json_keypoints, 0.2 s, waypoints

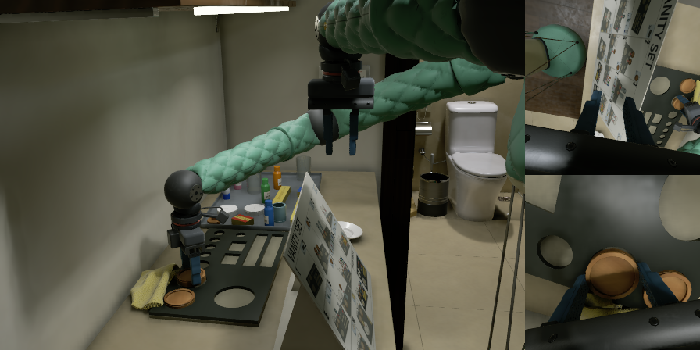R 881 -155 38, 0 0 -100, -37 93 0, 66. L 568 55 382, 0 0 -100, 97 -24 -1, 30. Base. Camera 740 921 620, -3 -95 -31, -100 5 -4
{"right": {"points": [881.0, -154.9, 158.4, 897.7, -195.0, 38.4, 865.3, -115.0, 38.3]}, "left": {"points": [568.7, 54.2, 502.3, 592.3, 48.6, 382.2, 544.0, 60.7, 382.4]}, "base": [0.0, 0.0, 0.000]}

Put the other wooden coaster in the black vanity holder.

{"right": {"points": [881.0, -155.0, 156.4, 896.2, -191.3, 36.4, 866.8, -118.6, 36.3]}, "left": {"points": [568.1, 53.6, 502.2, 592.5, 48.7, 382.2, 544.2, 60.8, 382.2]}, "base": [0.4, 0.4, 0.000]}
